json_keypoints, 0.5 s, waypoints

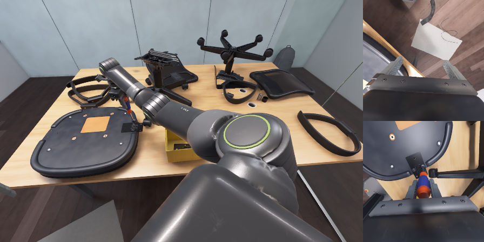R 712 -331 247, 5 -9 -99, 52 -85 11, 30. L 641 235 225, 0 0 -100, 0 100 0, 110. Camera 109 -61 744, 44 -53 -72, -76 -65 0
{"right": {"points": [705.1, -319.9, 365.9, 698.7, -309.6, 243.9, 724.7, -352.4, 249.3]}, "left": {"points": [640.7, 234.7, 344.6, 640.5, 299.9, 224.7, 640.5, 169.9, 224.4]}}

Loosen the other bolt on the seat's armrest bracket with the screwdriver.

{"right": {"points": [707.3, -320.1, 368.2, 702.6, -312.8, 246.8, 723.8, -347.5, 250.7]}, "left": {"points": [641.4, 234.1, 344.2, 641.3, 299.2, 224.3, 641.3, 169.2, 224.1]}}
